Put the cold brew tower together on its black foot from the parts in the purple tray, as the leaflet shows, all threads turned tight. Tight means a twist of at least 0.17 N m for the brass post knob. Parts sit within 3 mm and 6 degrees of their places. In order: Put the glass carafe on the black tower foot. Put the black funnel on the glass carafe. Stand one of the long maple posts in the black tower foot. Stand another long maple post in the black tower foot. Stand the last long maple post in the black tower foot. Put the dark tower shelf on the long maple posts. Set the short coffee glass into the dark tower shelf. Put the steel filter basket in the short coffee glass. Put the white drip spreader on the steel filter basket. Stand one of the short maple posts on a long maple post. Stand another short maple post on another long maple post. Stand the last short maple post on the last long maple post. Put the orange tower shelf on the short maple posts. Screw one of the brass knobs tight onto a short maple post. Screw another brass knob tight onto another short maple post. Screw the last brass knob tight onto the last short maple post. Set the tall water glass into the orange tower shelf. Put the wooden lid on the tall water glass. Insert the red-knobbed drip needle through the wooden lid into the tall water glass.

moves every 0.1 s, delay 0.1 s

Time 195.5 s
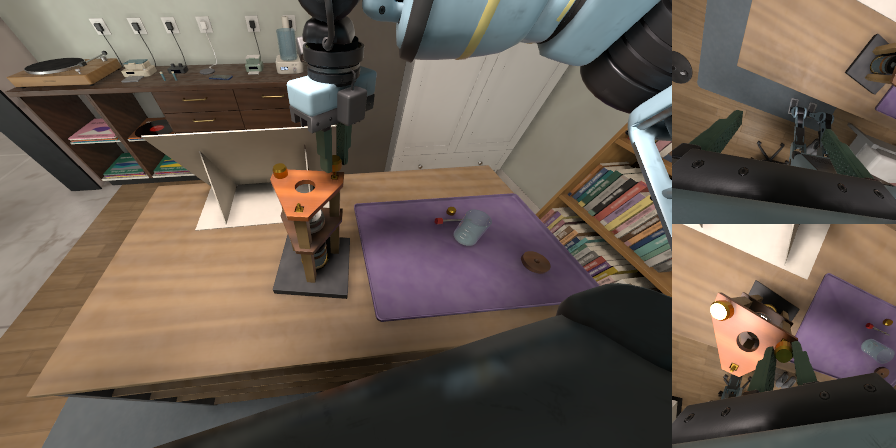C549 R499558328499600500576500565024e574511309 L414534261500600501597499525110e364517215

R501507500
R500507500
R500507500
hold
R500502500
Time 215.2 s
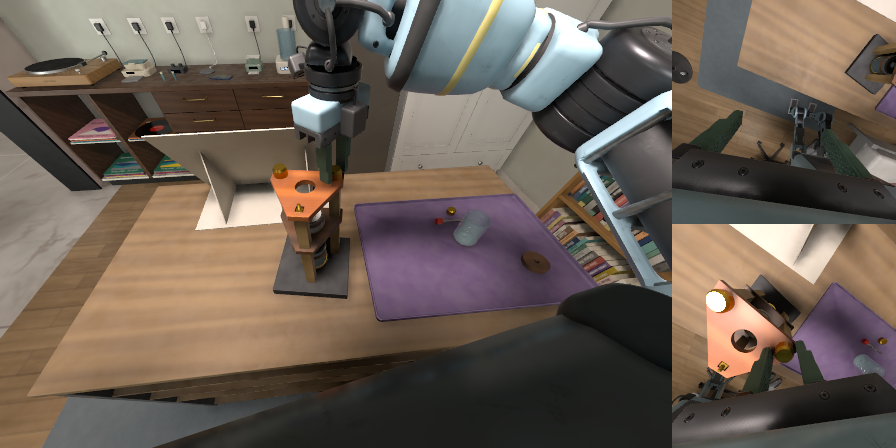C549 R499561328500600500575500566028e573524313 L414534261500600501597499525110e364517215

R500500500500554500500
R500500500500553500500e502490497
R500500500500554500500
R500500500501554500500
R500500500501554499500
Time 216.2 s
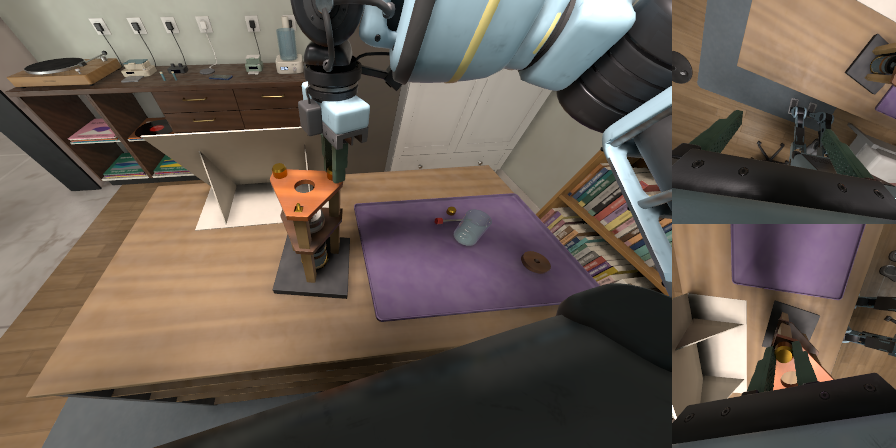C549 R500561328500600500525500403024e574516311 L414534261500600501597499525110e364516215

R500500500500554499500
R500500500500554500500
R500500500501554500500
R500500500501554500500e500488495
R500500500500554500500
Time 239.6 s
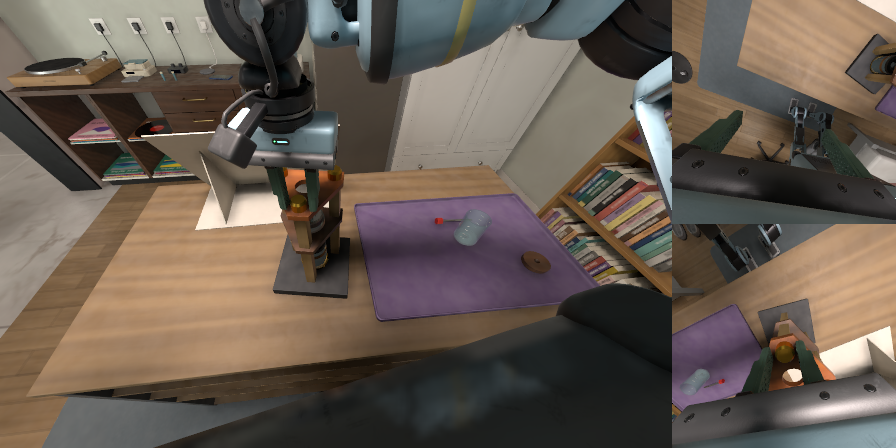C549 R486561308500600499400500491033e563505306 L414534261500600501597499525110e365516215

R500500500499447500500
R500500500499447500500e500511505
R500500500500447500500e500507503
R500500500500447500500e500504502
R500500500499447500500
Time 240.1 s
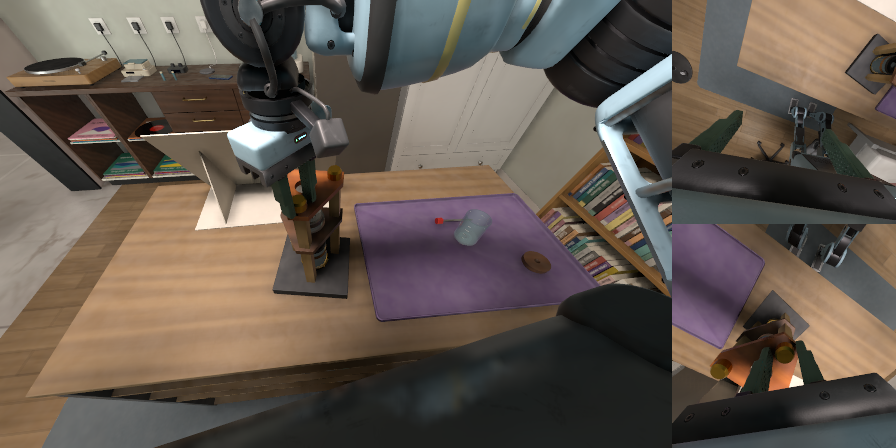C549 R486561308501600500463501407033e563510309 L414534261500600501597499525110e365516215

R500500500499447500500
R500501501500447500500
R500500500500448500500e500509503
R500500500499448500500
R500500500499447500500
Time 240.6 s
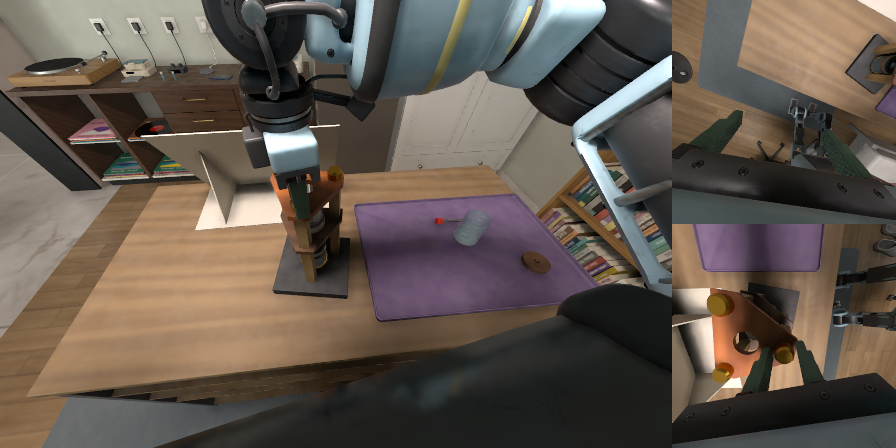C549 R487560308501600501549500413033e563516311 L414534261500600501597499525110e365516215

R499500500500447500500
R499501500500447500500e499506502
R499500500500447500500
R500500500500447500500
R500501500499447500500
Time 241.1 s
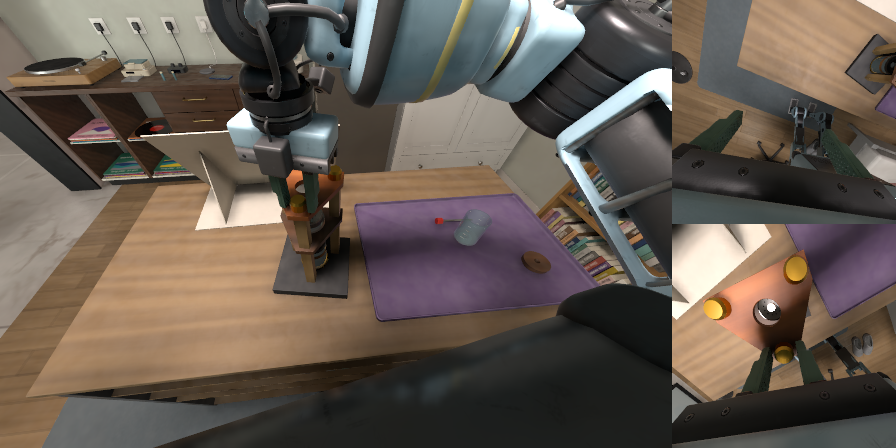C549 R486561309500600501600500494033e562521313 L414534261500600501597499525110e365516215

R499500500499447500500e500507502
R499500500500447500500e500496499
R500500499500451500483
R501501500500473500500
R500499501500498500500
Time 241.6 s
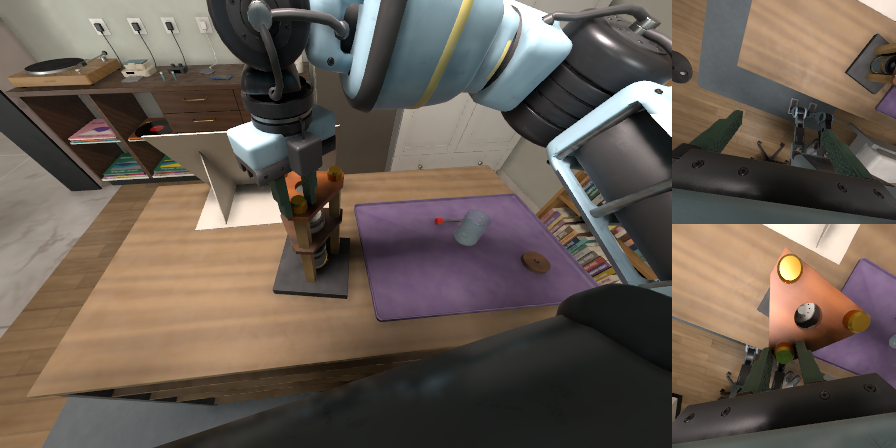C549 R486561308499600500564501576026e562523313 L414534261500600501597499525110e365516215

R500500500500524500500e500492498
R500500500500543500500
R500500500501550500492
R501500501501551499500
R501500501500552499500e501488496
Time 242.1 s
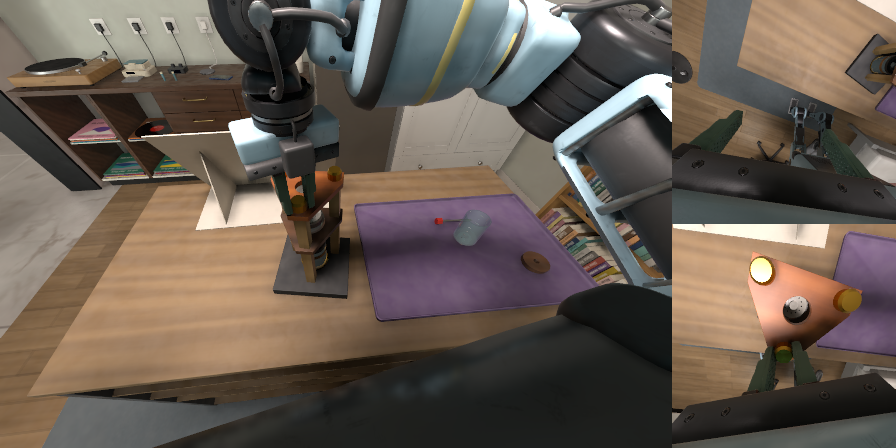C549 R486561308499600501597501526024e562519312 L414534261500600501597499525110e364517215

R501500500500552500500
R501500500501552500500
R501500500500552499500
R501500500500552500500e500486495
R501500500501552500500
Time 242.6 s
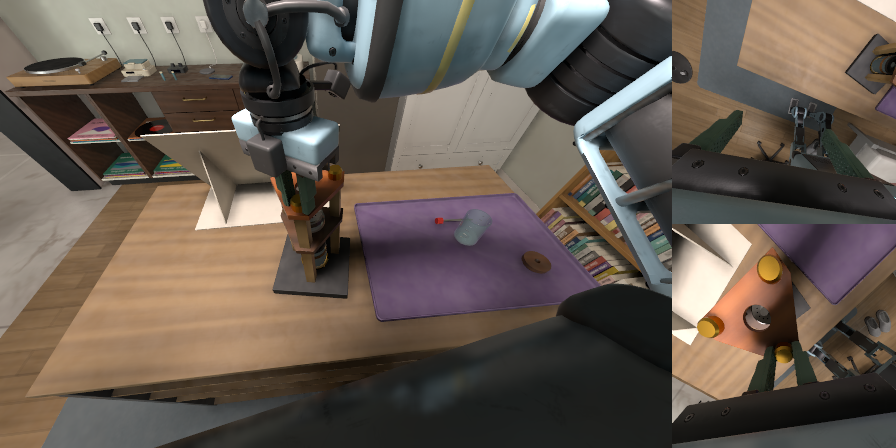C549 R486561308500600501575500434024e563512310 L414533261500600501597499525110e365516215

R501500500500552500500
R500500500500552500500
R500500500500552499500e499487494
R500500500500552499500
R500500500501552500500
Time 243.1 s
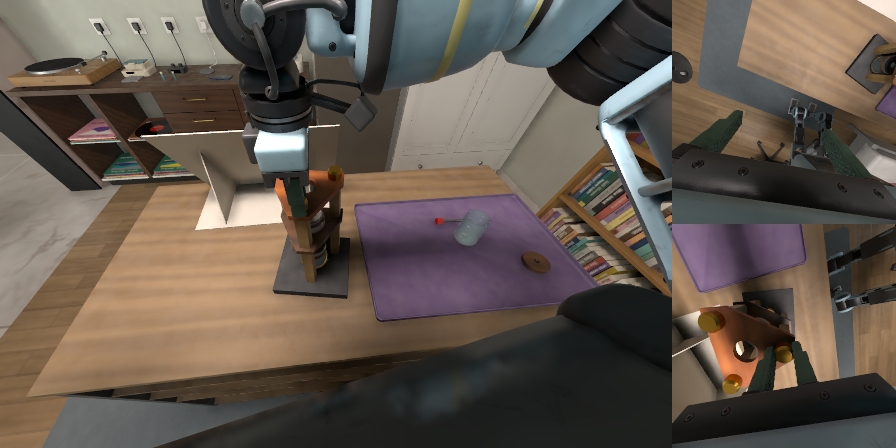C549 R486561308501600500488500401023e563506307 L414534261500600501597499525110e365517215

R501500500501552500500
R501500500501552500500e499485492
R500500500501552500500
R500500500501552499500
R500500501500552499500e497484490
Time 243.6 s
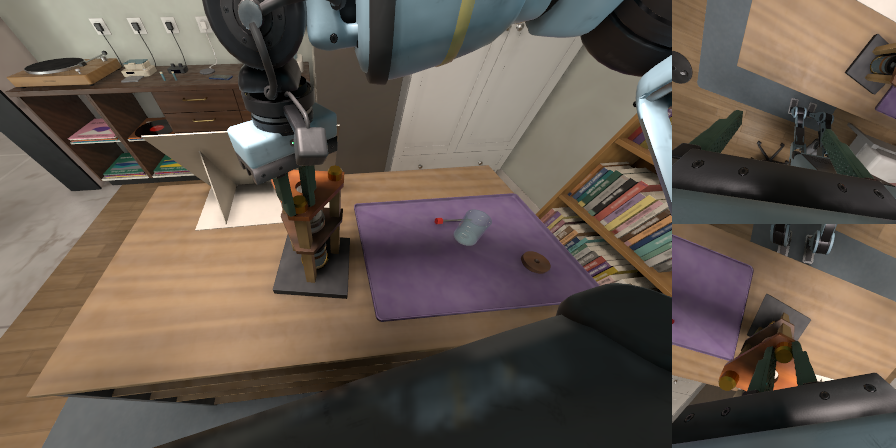C549 R486561308500600499411500455023e563500303 L414534261500600501597499525110e365517215

R500500501500552500500
R500500500501551500500
R500499500501550499500
R500499501500550500500e498492493
R500499501500550500500
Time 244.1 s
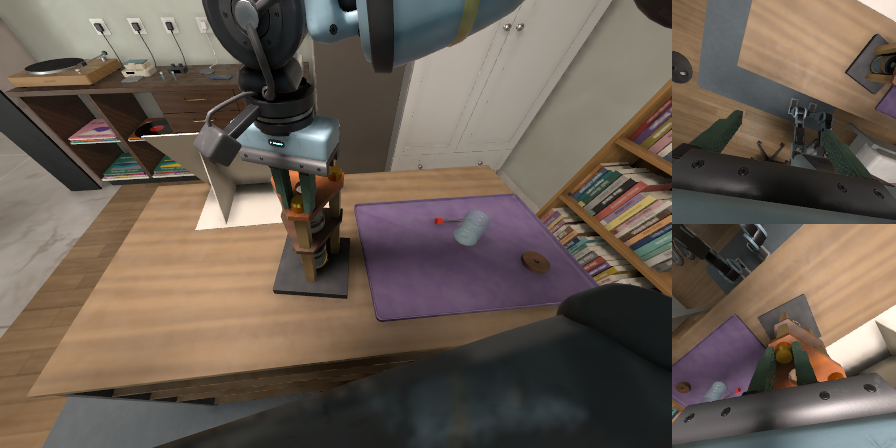C549 R486561308500600499412500548023e561492298 L414534261500600501597499525110e365517215

R500500501500551500500
R500499501501551500500
R501499501500549500500
R500499501500533500500
hold
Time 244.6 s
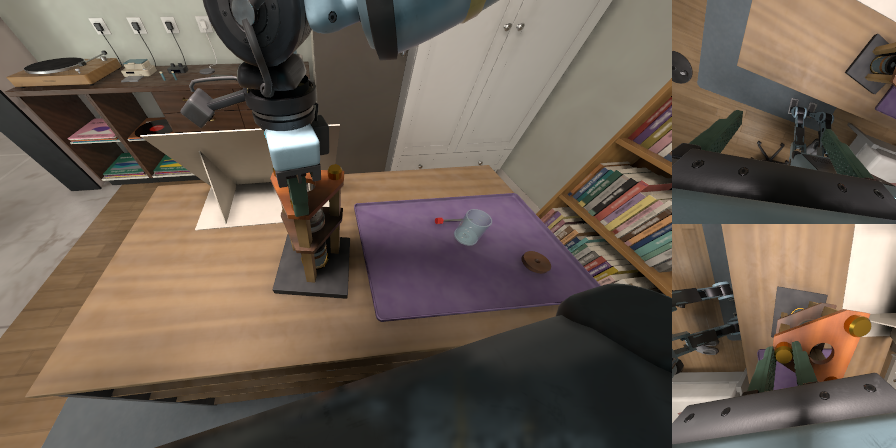C549 R486561308499600499488501599023e559486293 L414533261500600501597499525110e365516215

hold
hold
hold
R500500500501498500510e502503504
R500500500500492500500e504509509
R500500500500473500500e506516514
